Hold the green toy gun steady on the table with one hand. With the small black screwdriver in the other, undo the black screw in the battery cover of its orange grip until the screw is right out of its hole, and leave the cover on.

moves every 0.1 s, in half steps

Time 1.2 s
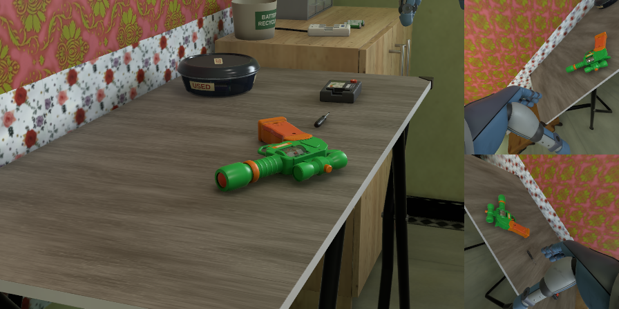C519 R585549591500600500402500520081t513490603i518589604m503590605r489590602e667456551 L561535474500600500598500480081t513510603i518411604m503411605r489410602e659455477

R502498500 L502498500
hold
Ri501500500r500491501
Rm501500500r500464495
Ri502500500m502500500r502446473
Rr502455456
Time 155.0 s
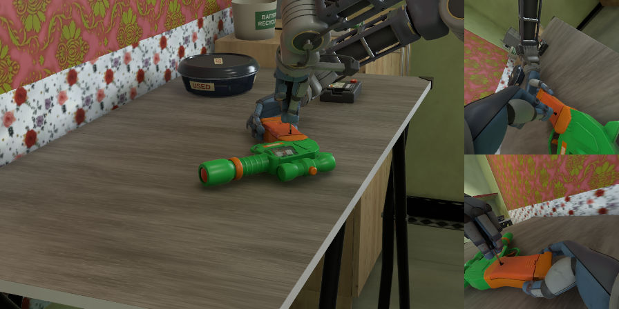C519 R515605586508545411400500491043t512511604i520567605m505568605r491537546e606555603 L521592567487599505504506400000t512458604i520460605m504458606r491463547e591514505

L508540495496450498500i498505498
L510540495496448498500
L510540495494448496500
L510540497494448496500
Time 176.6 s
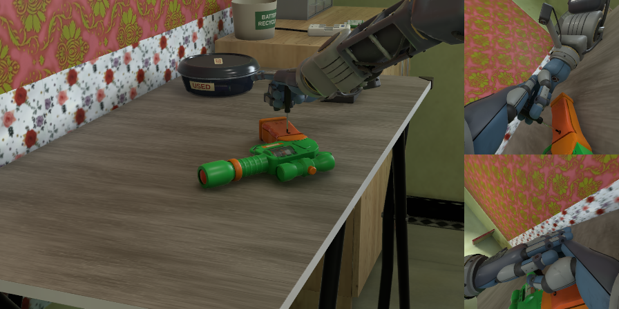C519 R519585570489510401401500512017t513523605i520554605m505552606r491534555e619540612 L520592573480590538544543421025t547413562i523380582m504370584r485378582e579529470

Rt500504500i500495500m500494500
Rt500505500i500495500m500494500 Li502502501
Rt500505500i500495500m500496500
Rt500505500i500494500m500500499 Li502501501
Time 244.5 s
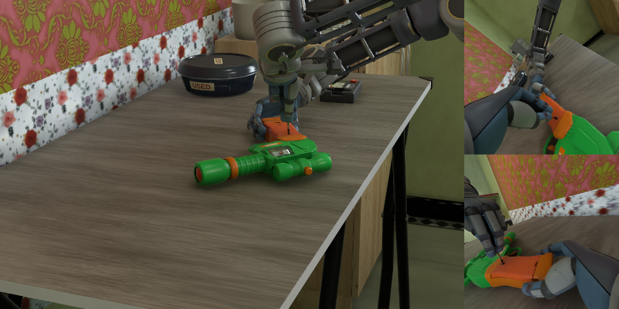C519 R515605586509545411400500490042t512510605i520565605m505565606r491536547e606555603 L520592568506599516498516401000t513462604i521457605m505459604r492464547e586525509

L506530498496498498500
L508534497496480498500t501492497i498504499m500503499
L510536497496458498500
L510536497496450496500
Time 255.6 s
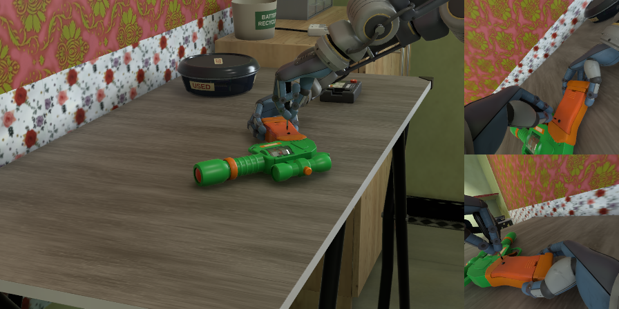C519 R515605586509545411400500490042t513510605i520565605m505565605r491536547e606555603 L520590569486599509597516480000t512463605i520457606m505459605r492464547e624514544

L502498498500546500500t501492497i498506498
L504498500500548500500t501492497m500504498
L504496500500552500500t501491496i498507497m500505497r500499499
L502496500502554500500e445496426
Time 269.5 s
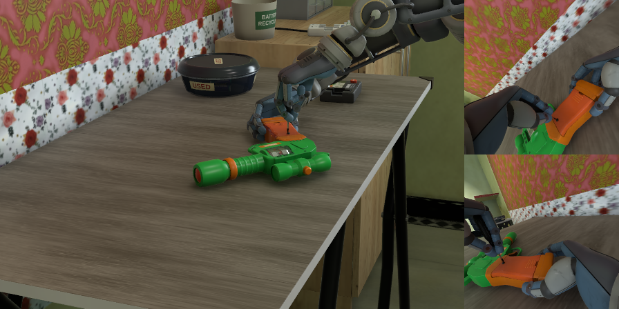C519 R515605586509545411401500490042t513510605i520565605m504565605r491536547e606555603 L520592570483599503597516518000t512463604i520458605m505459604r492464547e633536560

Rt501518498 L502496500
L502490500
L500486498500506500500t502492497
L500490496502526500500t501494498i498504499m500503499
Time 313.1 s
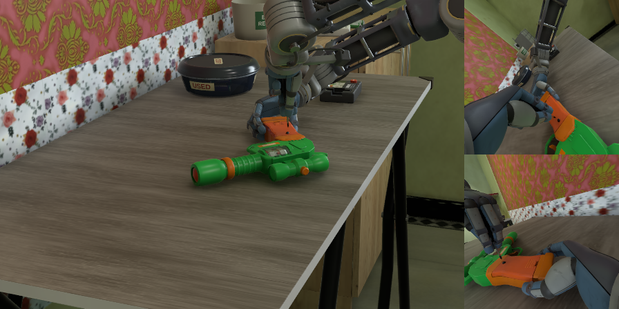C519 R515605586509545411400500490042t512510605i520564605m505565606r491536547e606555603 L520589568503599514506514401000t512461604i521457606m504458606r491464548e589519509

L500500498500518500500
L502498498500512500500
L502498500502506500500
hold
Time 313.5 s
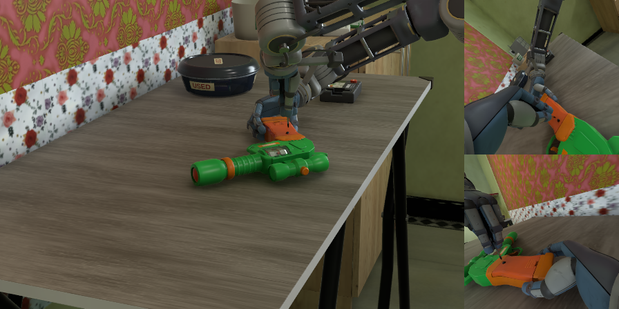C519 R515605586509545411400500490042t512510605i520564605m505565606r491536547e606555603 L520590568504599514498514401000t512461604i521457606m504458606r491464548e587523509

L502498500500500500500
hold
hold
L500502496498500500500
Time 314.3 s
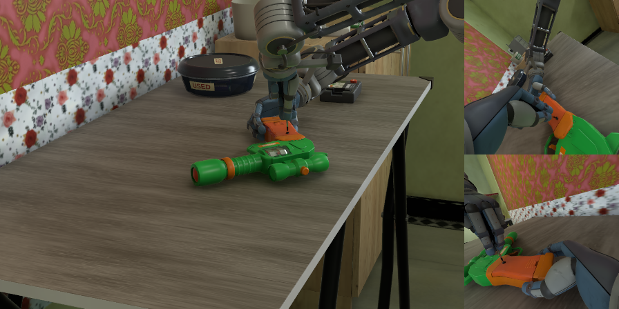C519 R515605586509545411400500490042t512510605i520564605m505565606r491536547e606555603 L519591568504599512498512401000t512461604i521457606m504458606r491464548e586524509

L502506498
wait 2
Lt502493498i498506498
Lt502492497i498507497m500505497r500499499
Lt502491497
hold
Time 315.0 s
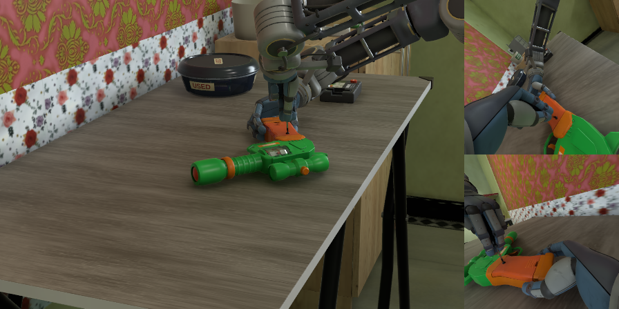C519 R515605586509545411400500490042t512510604i520564605m505565606r491536547e606555603 L519592568504599513498513401000t512461604i521459605m505458605r491464547e586524509

L502502500
L502508500
L504514498498500500500
L506522496496500498500
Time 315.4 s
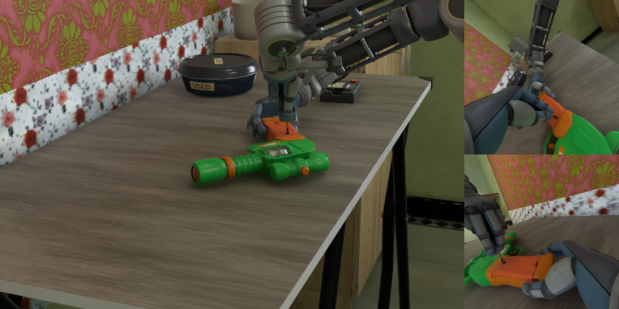C519 R515605586509545411400500490042t512510604i520564605m505565606r491536547e606555603 L519592568504599512498512401000t512461604i521459605m505458605r491464547e586524509

L506530498496498498500
L508534497496480498500i498504499e511488511
L510538497496458496500e525468514
L510538497496450496500e529462512
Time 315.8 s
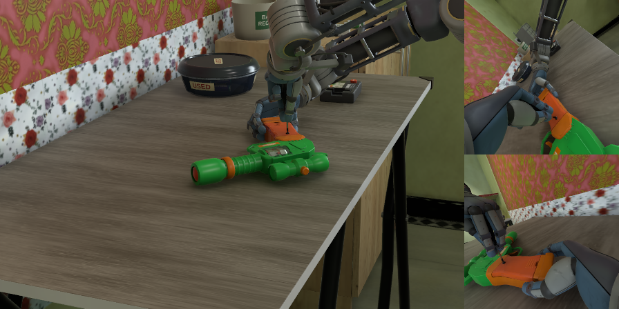C519 R515605586509545411400500490042t512510604i520564605m505565606r491536547e606555603 L520592568501599513518512402000t512461604i521458606m505459605r491464547e590519510

L510538497496448498500e527466512
L510538497496448498500e527472516
L510538495496448496500i498505498e528480520
L510538495496446496500e526486524
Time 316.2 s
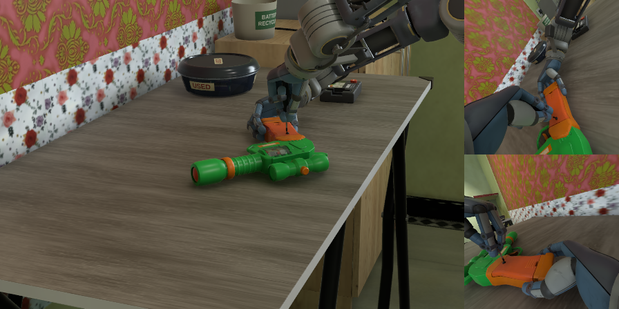C519 R515605586509545411400500490042t512510604i520564605m505565606r491536547e606555603 L520592569496599512554512417000t512461604i520458605m505459605r491464547e598509513

L510538495496450496500e524492526
L510538495496470496500e512502521
hold
hold
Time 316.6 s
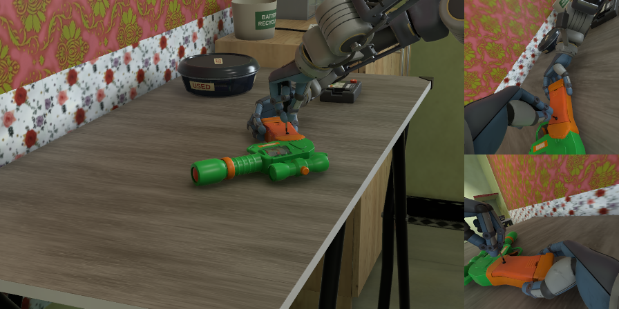C519 R515605586509545411400500490042t512510604i520564605m505565606r491536547e606555603 L520592569494599511568513428000t511460604i520459605m505458605r491464547e602506516

hold
L506524496498498496500
L504512498500498498500
L502504498
L502498498
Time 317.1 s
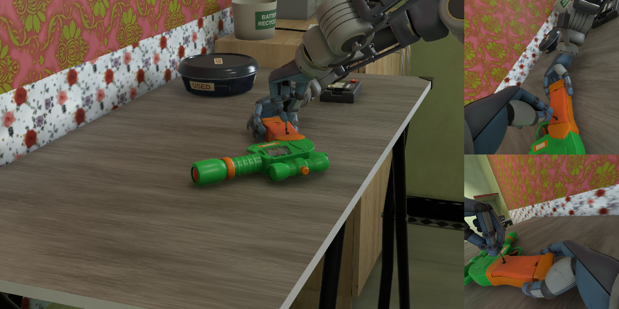C519 R515605586509545411400500490042t512510604i520564605m505565606r491536547e606555603 L520592569494599512569513428000t511460604i520459605m505458605r491464547e603506516

L502492500500500500500t502491497
L502488500500502500500
L502488498500510500500t502494498i499504499m500504498
Ri498492499 L502492498500522500500
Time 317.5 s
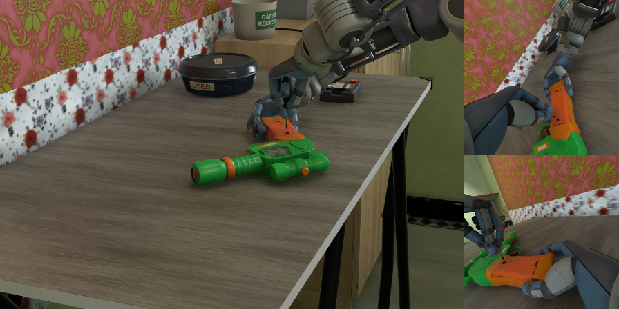C519 R515604586509545411400500490042t512510605i520564605m505565606r491536547e606555603 L520590569494599511566512426000t511460604i520458605m505458606r491464547e603506515

L500496496500532500500r500501501
L500496498500538500500i498505498
L500498498502540500500
L500498496502542500500
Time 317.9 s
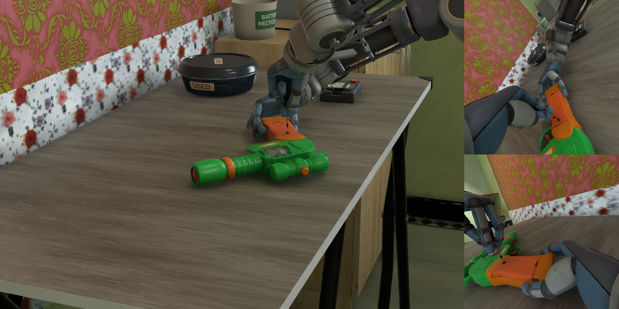C519 R515605586509545411400500490042t512510604i519564605m505565606r491536547e606555603 L520590568498599513544512411000t511461604i521459605m505458605r491464548e597509511

L500498498500542500500
L500498498500540500500
L500500498500538500500
L498498498500534500500
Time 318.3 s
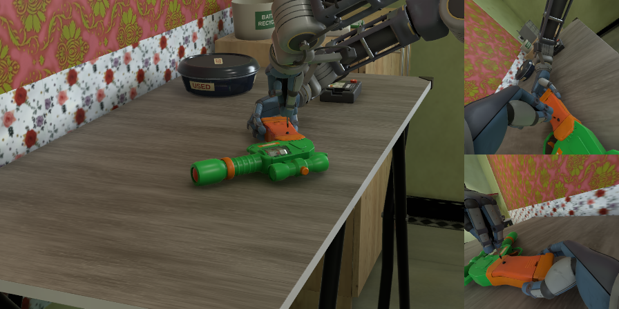C519 R515605586509545411400500490042t512510604i519564605m505565606r491536547e606555603 L520590568502599513515512402000t511461605i521459605m505458605r491465548e591517509

L500498498500526500500
L502498500500520500500
L502498500502512500500
L500500500502506500500
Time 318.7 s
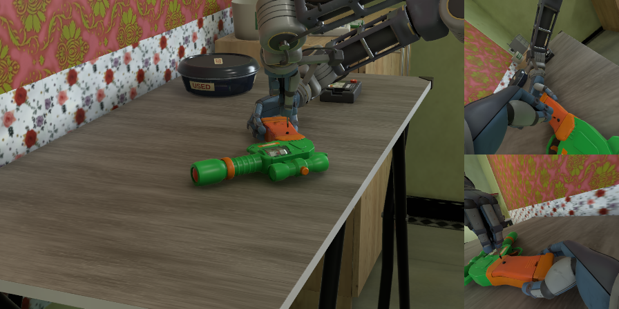C519 R515605586509545411400500490042t512510604i519564605m505565606r491536547e606555603 L520590568504599513499513401000t511461605i521459605m505458605r491465548e587523509

L500498498500502500500
hold
hold
hold
L498500500
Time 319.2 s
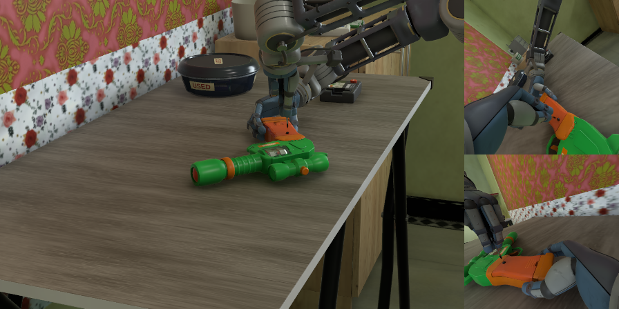C519 R515605586509545411400500490042t512510604i519564605m505565606r491536547e606555603 L519590568504599512498513401000t511461605i521459605m505458605r491465548e587523509

L494504500
L496506500
L498506500
L500504500
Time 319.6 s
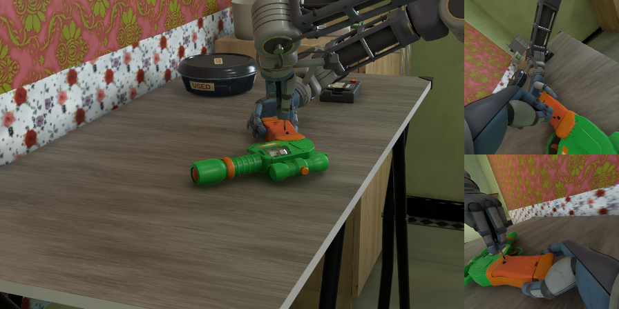C519 R515605586509545411400500490042t512510604i519564605m505565606r491536547e606555603 L518591568504599512498512401000t511461605i521459605m505458605r491465548e586526509

L502504498
L504502498
L506498500
L506496500
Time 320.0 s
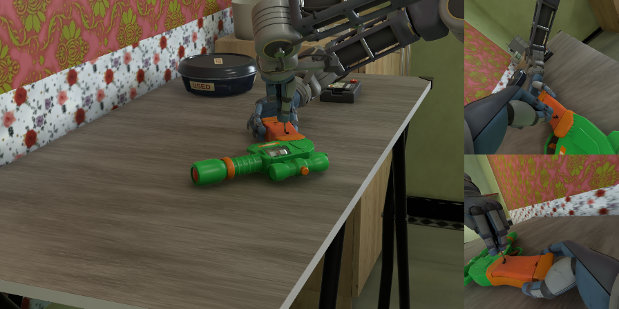C519 R515605586509545411400500490042t512510604i519564605m505565606r491536547e606555603 L518592568504599512498512401000t511461605i521459605m505458605r491465548e586525509

hold
hold
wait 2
Rt500515499i500493499
L504496498
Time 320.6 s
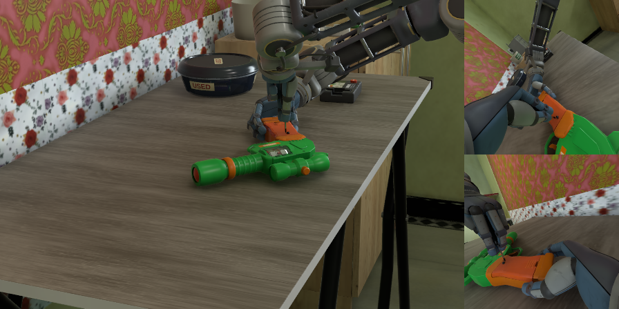C519 R515605586509545411400500490042t512509605i520564605m505565606r491536547e606555603 L519592568504599512498513401000t511461605i521459605m505458605r491465548e586525509

L504494498
Rt501517498m501492497
hold
Rt501518498i499492499m501491497
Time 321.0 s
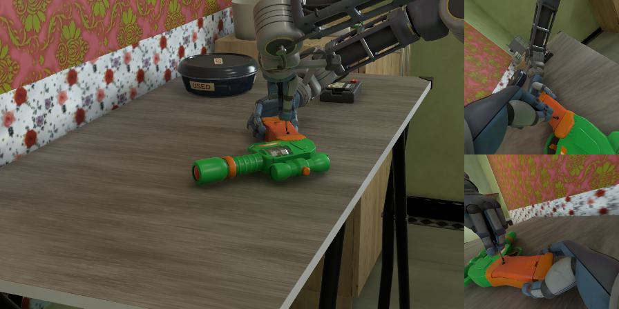C519 R515605586509545411400500490042t512510605i520564605m506565605r491536547e606555603 L519591568504599512498513401000t511461605i521459605m505458605r491465548e586524509

Rt501519497
Ri499492498m500490497
Rt502518497
Rt501514499i499494499m500492498 L502496500
Rt502516498i499493499m500491498
L500492504500492500500
Rt502518498 L499490508500484500500e513486511
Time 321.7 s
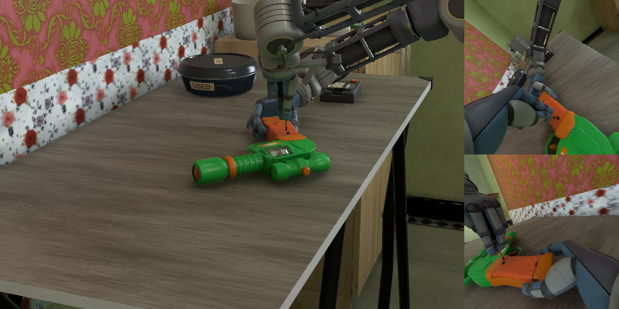C519 R515605586509545411400500490042t512510605i520564605m506565605r491536547e606555603 L519591569504599512501512401000t511461605i521459605m505458605r491465548e587524509

L501490514500476500500e517478517
L501492518500472500500
L503496518500470500500
Rt502516498 L503498520500468502500
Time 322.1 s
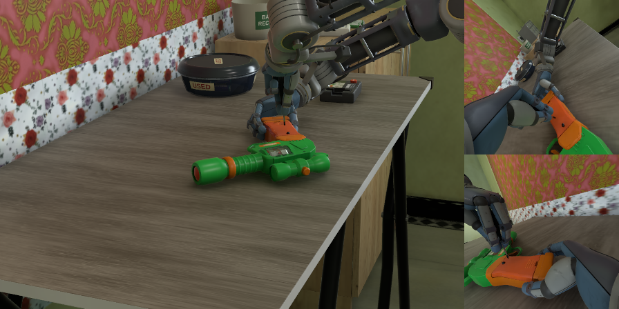C519 R515605586509545411400500490042t512510605i520564605m506565605r491536547e606555603 L519590572502599513520512403000t511461605i521459605m505458605r491465548e591518513

L503500520500468502500
L501502518500470500500
L501504512500472500500
L503506508500476500500
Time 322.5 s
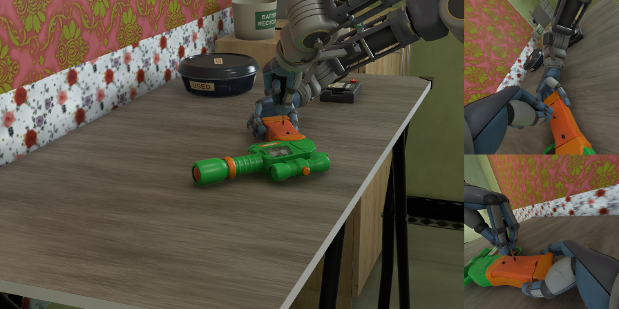C519 R515605586509545411400500490042t513510605i520564605m506565605r491536547e606555603 L519591576498599513542512410000t511461605i521459605m505458605r491465548e596514516

L502508502500486500500
L504508500
L502508500
L502506500
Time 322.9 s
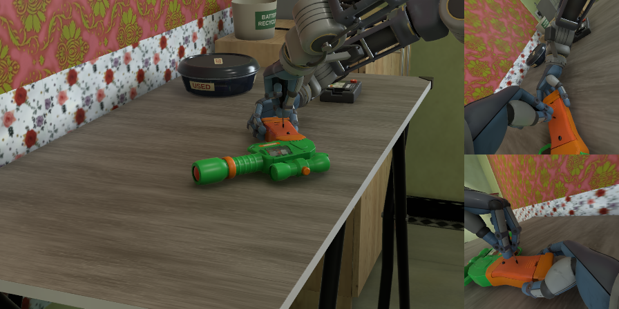C519 R515605586509545411400500490042t512510605i520564605m506565605r491536547e606555603 L519592577497599513548513413000t511461605i521459605m505458605r491465548e596514517

L504506498t503492497i498505498m500504498
Lt503491497m500505498
Lt503490496m500505497r500499499
hold
Lt502492497m500504498
Lt501498500i499501500m500501500r500501500
Lt500501500i500499500m500499500r500501501
Lt500503500i500497501m500497500
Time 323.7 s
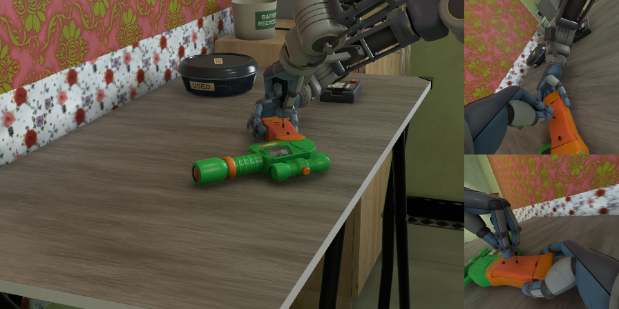C519 R515605586509545411400500490042t512510605i520564605m506565605r491536547e606555603 L519592577497599513548513413000t511462605i521459605m505458606r491464547e596514517

Lt500505500i501494501m500495500
Lt501516500i499481500m500483500r500501503
Lt501527500i499466497m500470498r500501505
L502508500t501524500i496466493m500469497r500502505
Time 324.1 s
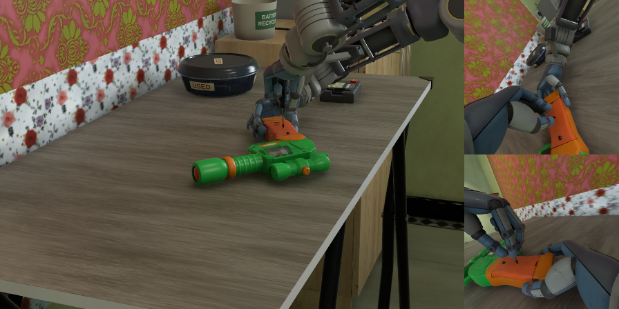C519 R515605586509545411400500490042t512510605i520564605m506565605r491536547e606555603 L519592577497599513548513413019t512475605i521443607m505443605r491465550e597513516

Li499484498m500484499r500501504
Li500500501m501497501r500500503
Lm501504502
hold
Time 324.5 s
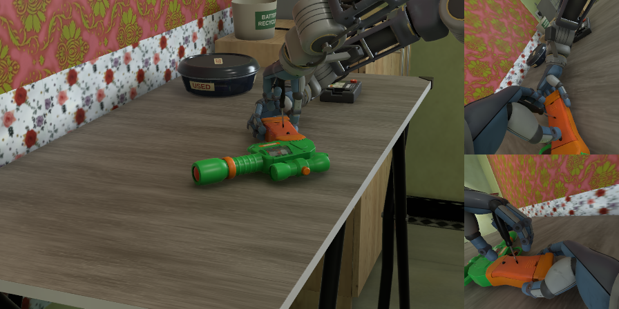C519 R515605586509545411400500490042t512510605i520564605m506565605r491536547e606555603 L519592577497599513548513413050t512490605i520428605m505428605r491466555e596514517

Li500502500
Li500501500
hold
hold
Rt503516498m499491497
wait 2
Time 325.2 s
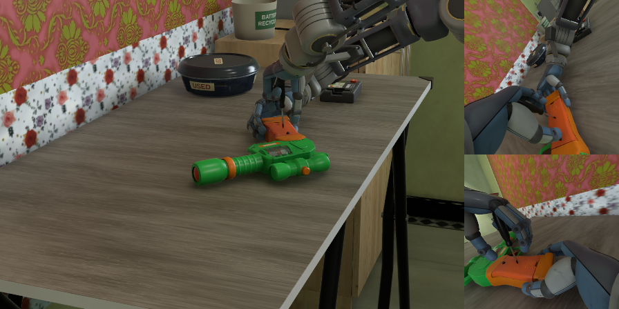C519 R515605586509545411400500490042t512510605i520564605m505565605r491536547e606555603 L519592577497599513548513413048t512491605i520430605m506430605r491466555e596514517

Rt503517498 L504508504503500508500t500513500i500488500m500488500
L505508508507500516500t501520499i500481499m500480500
L503508508511500515500
Rt503518498i499492499 L500508506517500511500e479504465
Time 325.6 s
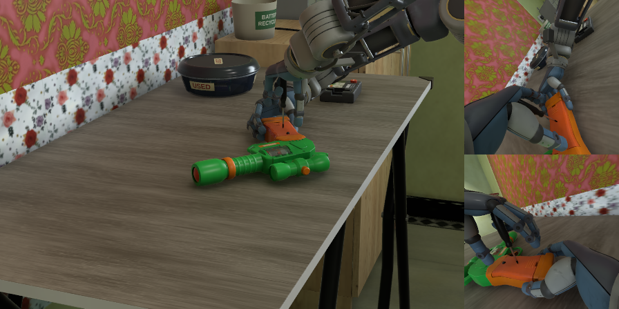C519 R515605586509545411401500490042t513510605i520564605m505565605r491536547e606555603 L519592579489598518547522414081t513507604i520413605m506413606r491466555e596512513

L498508506519500509500
L496508506521500511500t500501500
Rt503517498 L496506506521500511500
L496506504517500509500
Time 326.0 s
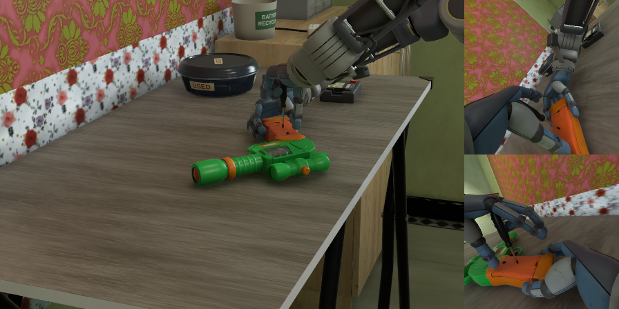C519 R515605586509545411401500490042t513510605i520564605m505565605r491536547e606555603 L517592581481593533545538419081t513511603i520411604m506410605r491466555e591514504

L498506504510502505500
hold
L502508500502500500500
hold
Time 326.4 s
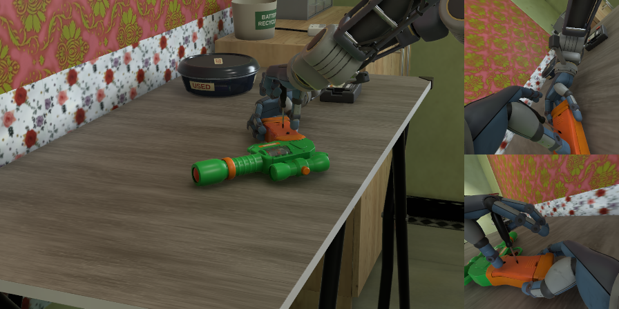C519 R515605586509545411401500490042t513510605i520564605m505565605r491536547e606555603 L517592582479591537543542420081t513510603i520411604m506410605r491466555e589515502

hold
hold
L500508498t514492502i500494498m500498500r500501501
Lt539469498i501488494m499488497r500501514
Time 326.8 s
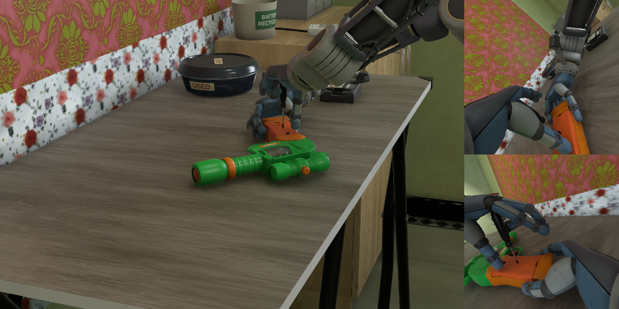C519 R515605586509545411401500490042t513510605i520564605m505565605r491536547e606555603 L517592582480591537543542421081t519507604i520408603m506409605r491466556e589515502

Lt550443484i502476485m499477493r497479540
Lt535425467i502477483m498468485r495435540
Lt501428461r494417517
Rt502516498m500491498 Lm499486490r496432492
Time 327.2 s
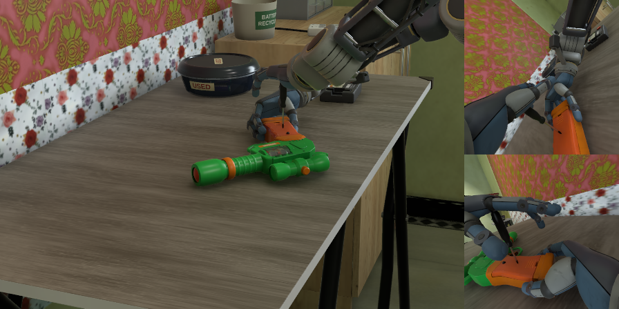C519 R515605586509545411401500490042t513510605i520564605m505565605r491536547e606555603 L517592582480591537543542421035t563428572i522384587m504377592r486400598e589515502

Li500495495m500492492
Lt491492495i500496495
Rt501512499i499494499m500493498 Lt494496498r500494494
Rt501504500i500498500m500498500
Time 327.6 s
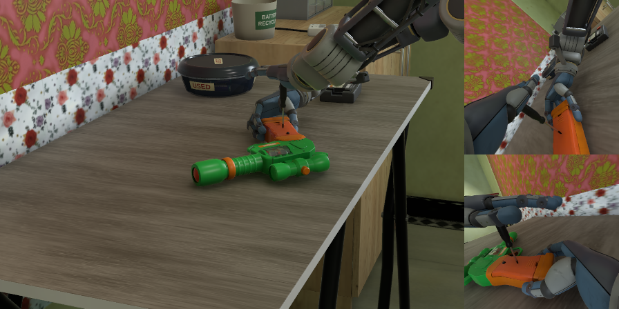C519 R515605586509545411401500490042t512510605i520564605m505565605r491536547e606555603 L517592582480591537543542421026t549414563i522380582m504371586r485380584e589515502

Rt500499500i500501500m500501500
Rt500497500i500503500m500503500
Rt500495500i500505500m500505500
Rt501488499i500515499m500514499r500498504
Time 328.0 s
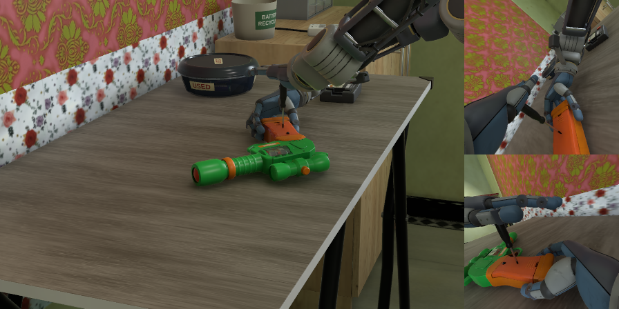C519 R515604586509545411400500490050t512506605i520568605m505569606r491536547e606555603 L517592582480591537543542421025t547413563i522380581m504371585r485379582e589515502

Rt501491500i500512500m501512500
Rt500495500i500508500m501508500r500498508
Rt500501500r500499507
Rt500502500
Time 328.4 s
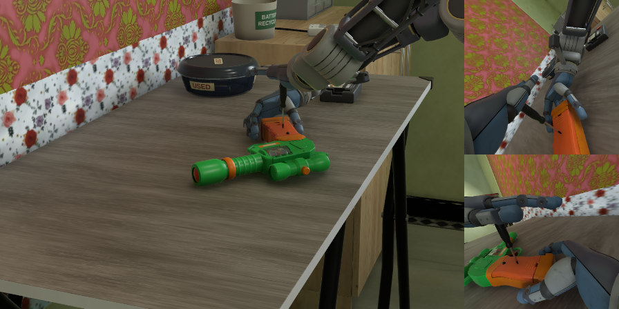C519 R515604586509545411400500490067t513499605i520579605m505579606r492534554e606555603 L517592582480591537543542421025t547413563i522380581m504371585r485379582e589515502

Rm500499500
Rr500500502
R500500496
hold
hold
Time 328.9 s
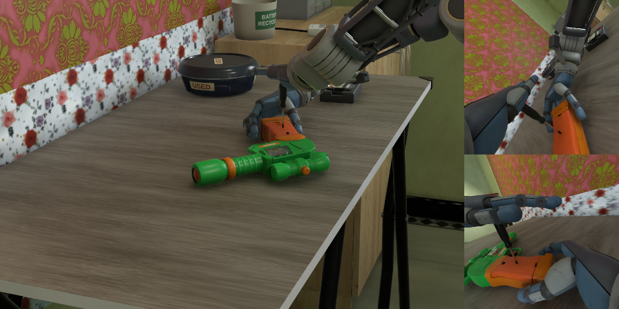C519 R515605586509545411400500490066t513500605i520579605m505578606r492534556e606555603 L517592582480591537543542421025t547413563i522380581m504371585r485379582e589515502

hold
R500496498
R500492500
R500486504
R499480512
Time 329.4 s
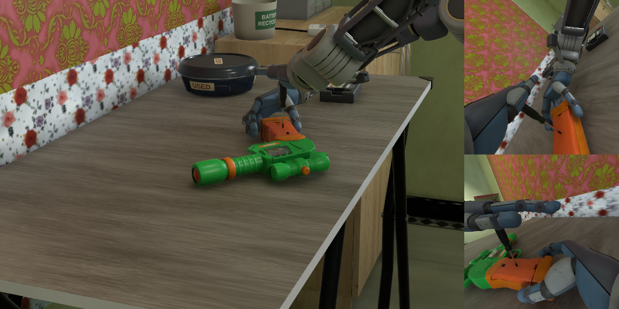C519 R515603587509545411400500490066t513500605i520579605m505578606r492534557e606555602 L517592582480591537543542421025t547413563i522380581m504371585r485379582e589515502

R499476518r500500499
R501472520496502500500
R502468524492504501500
R504466526488506501500
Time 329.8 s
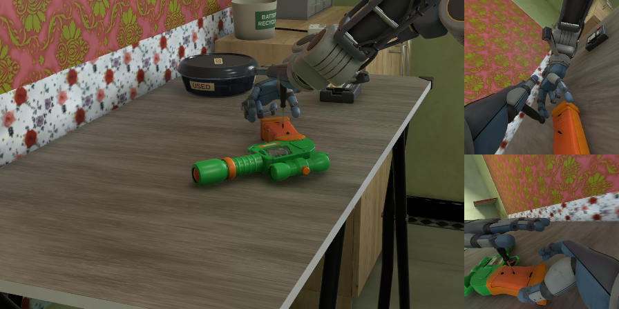C519 R514597592507542409400499492066t513500605i520579605m505578606r492534556e606556603 L517592582480591537543542421025t547413563i522380581m504371585r485379582e589515502

R506468526484510499500t500506500i500495500m500494500
R510470521482512499500t500512500i500489500m500488500
R511472515480510501500i500489500m500488500
R511474509480510501500t500511500i500489500m500489500
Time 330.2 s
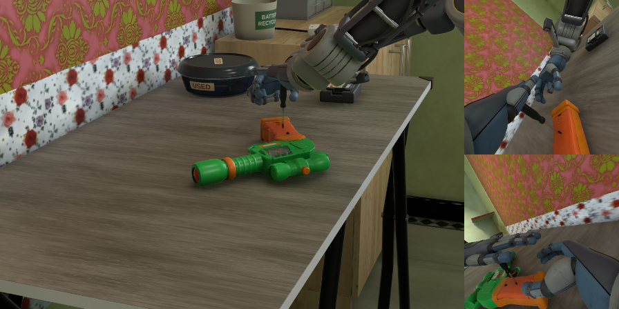C519 R516590596499528404400499500045t513510605i520569605m505567606r492534556e610554607 L517592582480591537543542421025t547413563i522380581m504371585r485379582e589515502

R510478503480510499500t500503500i500495500m500495500
R514482495480510499500t500503500i500495500m500496500
R513488487482512499500t500503500
R513488479484510501500t500505499i500496499m500496499r500500499
